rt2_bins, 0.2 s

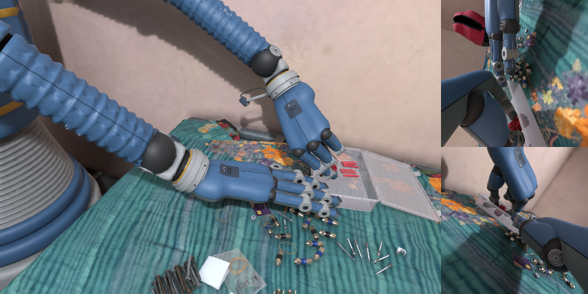R 916 44 426, 33 13 -94, 87 34 35, 46, tips 92 165 118, 47 229 153, 8 245 163, -31 231 155. L 1037 224 502, 64 27 -72, -33 94 5, 15, tips 27 -47 198, 28 -103 200, 11 -72 102, -19 -69 90. Camera 993 -451 962, -30 78 -56, 93 37 2

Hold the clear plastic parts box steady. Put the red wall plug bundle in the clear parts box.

0 128 128 128 128 128 128 182 128 128 128 127 127 129 128 128 128 128 128 128 128 128 128 128 128 128 227 129 131 128 128 125 128 128 128 128 128 128 128
